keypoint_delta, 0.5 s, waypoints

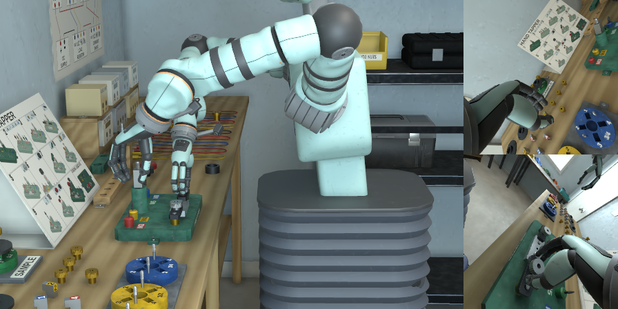R -124 550 1774, 0 100 0, -25 0 -97, 38, tips 13 14 105, 20 65 105, 5 65 105. L -187 400 1361, 0 100 0, 92 0 -39, 19, tips 13 -23 105, 20 -55 105, 5 -55 105. Base. Camera 617, 0 26 97, 100 1 0

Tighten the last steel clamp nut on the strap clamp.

R500500499494501496507501503t501499500i501500500m500500500 L500500500504500498496500502t500500500m500499500 B500500500
